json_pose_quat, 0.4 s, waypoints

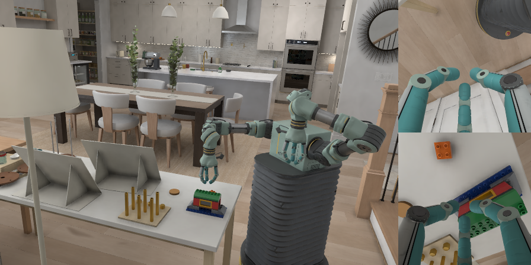R 550 -76 129, 0 0 -100, 31 95 0, 18, tips 0 -17 146, 14 9 147, -15 8 147. L 330 270 345, 0 0 -100, -71 -71 0, 18, tips 0 17 146, 15 -9 146, -14 -8 146. Base. Camera 1285 1177 833, -45 -84 -29, -89 46 5
{"right": {"position": [0.550, -0.076, 0.129], "rotation": [0.002, 0.157, 0.988, 0.002], "gripper": 0.018, "thumb": [0.000, -0.017, 0.146], "index": [0.014, 0.009, 0.147], "middle": [-0.015, 0.008, 0.147]}, "left": {"position": [0.330, 0.270, 0.345], "rotation": [0.002, 0.924, -0.383, 0.000], "gripper": 0.018, "thumb": [0.000, 0.017, 0.146], "index": [0.015, -0.009, 0.146], "middle": [-0.014, -0.008, 0.146]}, "base": [0.000, 0.000, 0.000]}

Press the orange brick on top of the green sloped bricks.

{"right": {"position": [0.483, -0.129, 0.074], "rotation": [-0.003, -0.127, 0.992, 0.000], "thumb": [0.000, -0.017, 0.147], "middle": [-0.014, 0.009, 0.147]}, "left": {"position": [0.330, 0.270, 0.344]}}
